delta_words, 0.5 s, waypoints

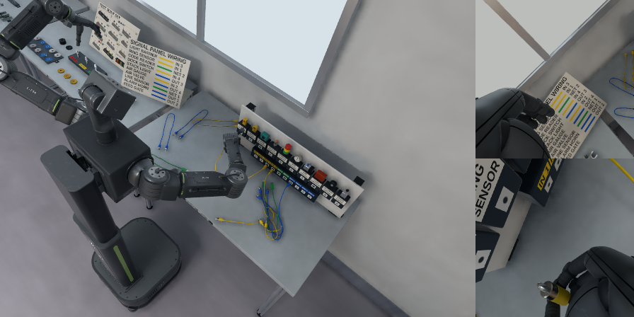R 109 1251 1057, -29 45 84, 45 84 -29, 0, tips 14 34 90, 17 41 91, 5 38 53, -8 36 47, -18 35 43. L -522 802 1167, 0 100 0, -66 0 -75, 81, tips 13 10 103, 18 -89 104, 3 -90 105, -11 -90 102, -24 -88 86. Base. Camera 1390, 10 79 60, 99 -13 0

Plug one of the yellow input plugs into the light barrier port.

R left 19 down 57 near 29 tipnear 11 ccw 19 tipright 30t501510494i501491494m500500499r500500500l500500500 L away 1 B500500500
